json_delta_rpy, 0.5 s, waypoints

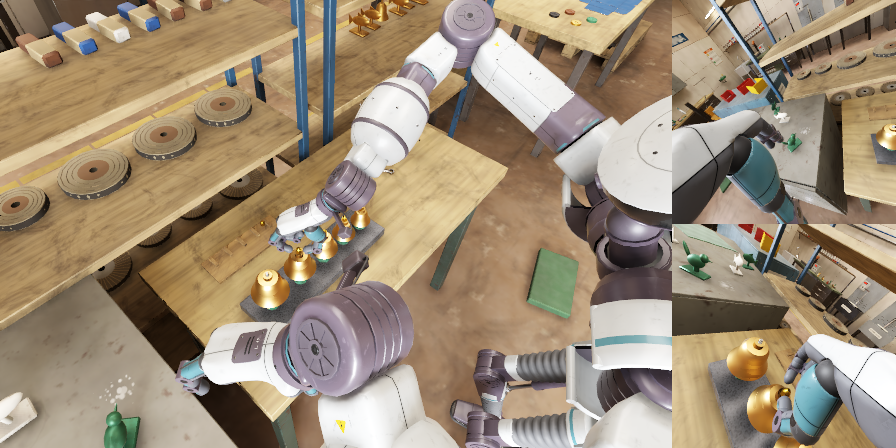R 715 6 160, 0 1 -100, 97 24 0, 11, tips 24 36 134, 26 81 135, 8 54 93. L 593 399 437, 0 -1 -100, -97 -24 0, 119, tips 21 14 152, 30 -130 154, 6 -130 154. Base. Camera 445 544 992, 20 -61 -77, -94 -34 3

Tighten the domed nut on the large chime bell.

{"right": {"position": {"x": 1.4, "y": -0.2, "z": 0.0}, "rotation": {"roll": -0.1, "pitch": 0.1, "yaw": -1.3}, "grip": 0.01, "thumb": {"thumb_x": 0.0, "thumb_y": 5.6, "thumb_z": 0.0}, "index": {"index_x": 0.1, "index_y": -9.2, "index_z": 0.1}, "middle": {"middle_x": 0.0, "middle_y": 0.3, "middle_z": -0.5}}, "base": {"forward": 0.0, "left": -0.1, "turn_left": 0.0}}
